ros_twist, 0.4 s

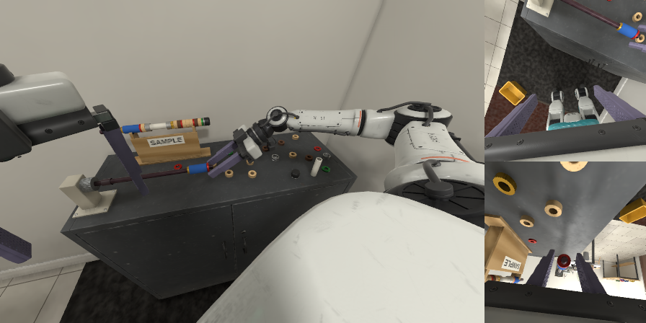R 490 -271 81, 42 70 -58, -86 52 0, 48. L 373 4 249, 0 0 -100, 0 -100 0, 128. Head -44 40. Camera 131 -59 454, 54 -53 -65, -70 -72 0

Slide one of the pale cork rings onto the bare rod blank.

right_twist: {linear: {x: -0.020, y: -0.118, z: 0.023}, angular: {x: -0.83, y: 0.45, z: 0.06}}
right_gripper: {position: 0.048}
left_twist: {linear: {x: 0.000, y: 0.000, z: 0.000}, angular: {x: 0.00, y: 0.00, z: 0.00}}
left_gripper: {position: 0.128}
head: {pan: 0.00, tilt: 0.00}
